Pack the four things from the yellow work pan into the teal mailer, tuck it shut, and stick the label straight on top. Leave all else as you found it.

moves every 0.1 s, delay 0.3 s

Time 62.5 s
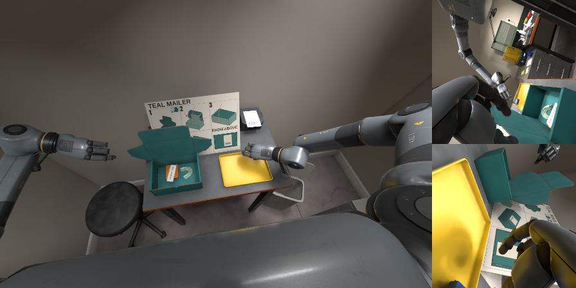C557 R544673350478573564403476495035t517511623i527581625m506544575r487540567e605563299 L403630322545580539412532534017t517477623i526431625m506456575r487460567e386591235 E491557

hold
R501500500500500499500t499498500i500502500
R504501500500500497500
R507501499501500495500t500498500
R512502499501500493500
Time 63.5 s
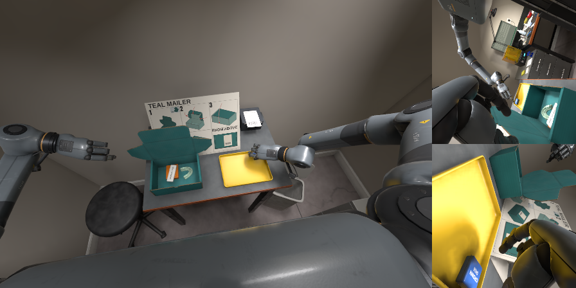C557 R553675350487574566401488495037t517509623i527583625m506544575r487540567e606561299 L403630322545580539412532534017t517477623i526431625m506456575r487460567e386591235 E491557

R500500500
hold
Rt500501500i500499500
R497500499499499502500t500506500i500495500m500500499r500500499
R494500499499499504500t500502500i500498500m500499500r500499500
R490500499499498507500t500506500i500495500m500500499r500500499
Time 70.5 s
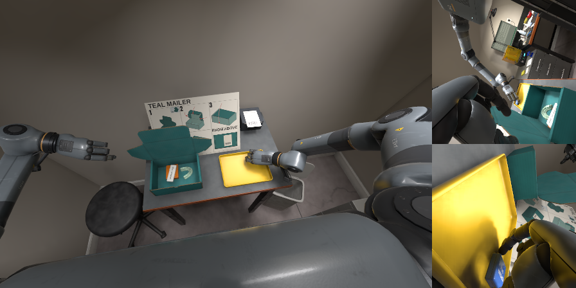C557 R549686349487574566401490492033t517512623i526579625m506544575r487540567e601570300 L403630322545580539412532534017t517477623i526431625m506456575r487460567e386591235 E491557

hold
hold
hold
hold
R500500499t500504500i500496500
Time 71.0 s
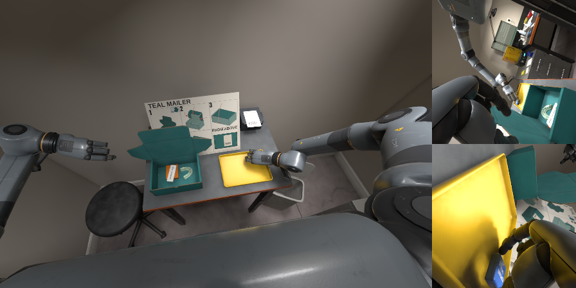C557 R549686349487574565401490492033t517512623i527580625m506544575r487540567e601569300 L403630322545580539412532534017t517477623i526431625m506456575r487460567e386591235 E491557

Rt500505500i500495500
R501499500t500505500
Rt500504500i500495500
R500500500t500503500i500496500
Rt500503500
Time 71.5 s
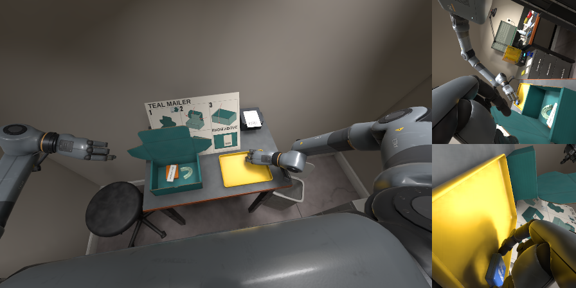C557 R549686349487574565401490492027t517516623i526576625m506544575r487540567e602569300 L403630322545580539412532534017t517477623i526431625m506456575r487460567e386591235 E491557

Rt500504500i500496500m500500499
Rt500510499i499490498m500500497r500500497
Rt501515497i499485496
Rt501513498i499487497m500500497r500500497
Rt502512498i499489498m500500497r500500497
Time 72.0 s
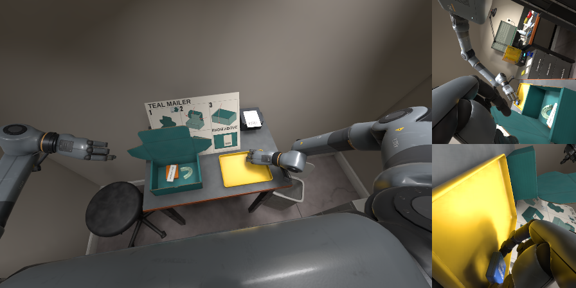C557 R549686349487574566401490492022t517520624i526572625m506544574r487540566e602569300 L403630322545580539412532534017t517477623i526431625m506456575r487460567e386591235 E491557

Rt502507499i499493499m500500497r500500497
R500499500m500500497r500500497
R500496500m500500497r500500497
R500493500t502507499m500500497
R500489500m500500497r500501498
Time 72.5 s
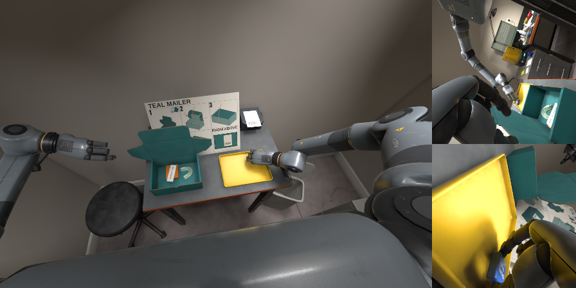C557 R549685349487574566401490492021t516520623i526571625m506544569r487540561e602569300 L403630322545580539412532534017t517477623i526431625m506456575r487460567e386591235 E491557

R500487500
R500486500
R500488500m500501499r500501499
R500493500
hold
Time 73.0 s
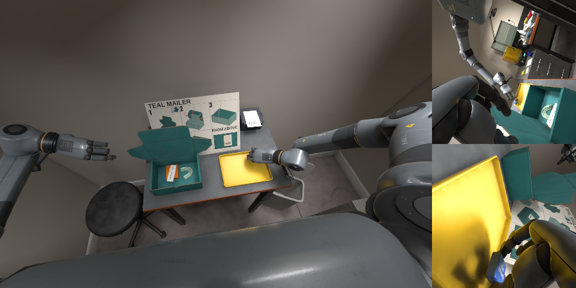C557 R549681349487574566401490492021t516520623i526571625m506544565r487541558e603566300 L403630322545580539412532534017t517477623i526431625m506456575r487460567e386591235 E491557

hold
R491497498
R481493495500501500500
R466487491499503500500
R454483487499504500500
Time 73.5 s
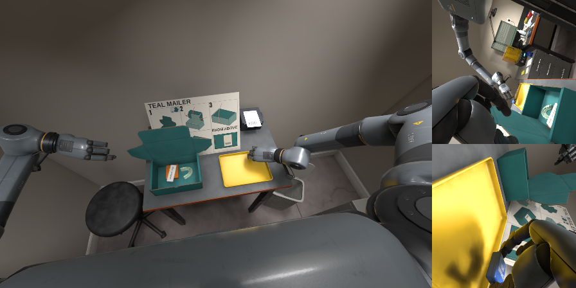C557 R547678349487574566401490492022t517520623i526571625m506545564r487542558e605563299 L403630322545580539412532534017t517477623i526431625m506456575r487460567e386591235 E491557

R448481485499504500500
R447481485499505500500t502509499i499491498
R447480486500504501500t502510499i499490498m500500499r500501499e499525490
R447480486500504501500t502512498i499488497e488517505
R444480486501505500500t502514498i499487497e477511519
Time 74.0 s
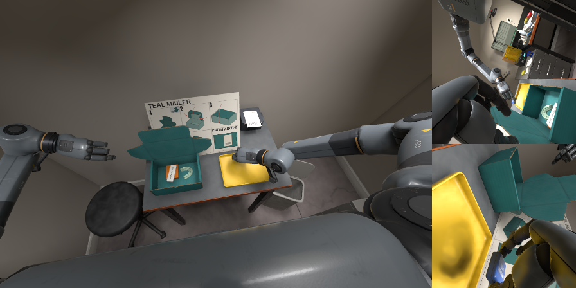C557 R527670343492575565400490498022t517520623i526571625m506545564r487542557e607566296 L403630322545580539412532534017t517477623i526431625m506456575r487460567e387591235 E491557

R442481485500505499500t502515497i499485496e469509525
R441485485500505499500t503516497e463512525
R441489484500505499500e456517523
R440495483500505500500i499485496e450522518
R439501483500505500500e445526512
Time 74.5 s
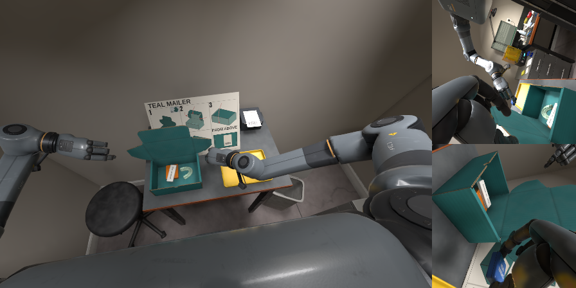C557 R497659336497576565401490507021t516521624i526571625m506545564r486543557e599575300 L403630322545580539412532534017t517477623i526431625m506456575r487460567e386591235 E491557

R438505483500505500500e441528505
R439507483500505500500e440527499
R446511485500505500500e445524492
R457518489500504500500e454521487
R472525493e467518486
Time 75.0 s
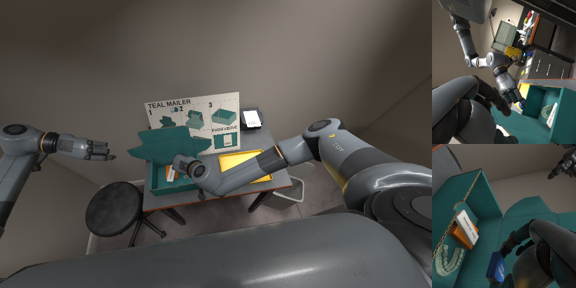C557 R465659327503577564402490516021t517521624i526571625m506545564r486543557e572587308 L403630322545580539412532534017t517477623i526431625m506456575r487460567e386591235 E491557

R488531497500501501500e480515486
R498530500e490512488
R501523501e494508492
R501515500
R500508500t502510498i499490498
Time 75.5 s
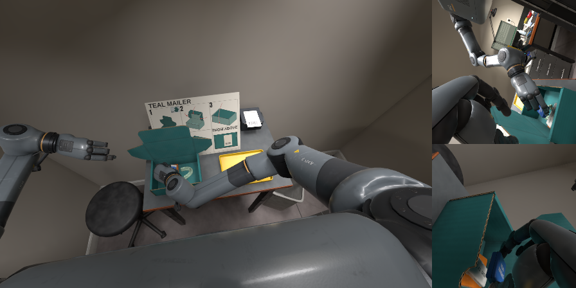C557 R449673323507577564403491522021t517521624i526571625m506545564r486543557e549599301 L403630322545580539412532534017t517477623i526431625m506456575r487460567e386591235 E491557

R500504500t501505499i499495499
Rt500499500i500499500
Ri500501500
Rt500499500i500502500
Rt500499500i500502500
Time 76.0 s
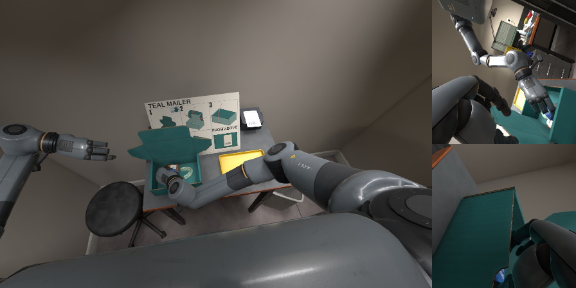C557 R449677323506577564403490521022t516519624i526571625m506545564r486543557e548600299 L403630322545580539412532534017t517477623i526431625m506456575r487460567e387591235 E491557

Rt500497500i500503500
Rt500496500i500504500m500499505r500498504
Rm500498507r500497506
Rm500498508r500498507
Rt501500500m500500506r500499506
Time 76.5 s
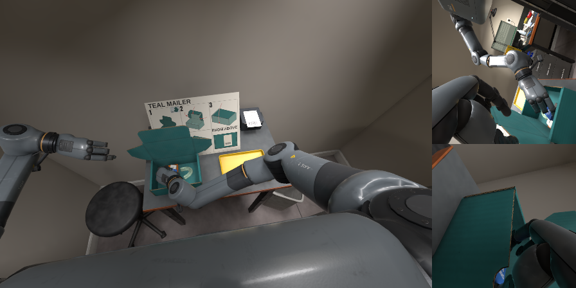C557 R449677323506577564403490521026t516517624i526575625m506545564r486543557e548600299 L403630322545580539412532534017t517477623i526431625m506456575r487460567e386591235 E491557

R500498500m500501504r500500504
R500494500
R500485500r500500501
R500475500t500501500i500499500m500500501r500500501
R506467502500497501500t500505500i500495500e515484515
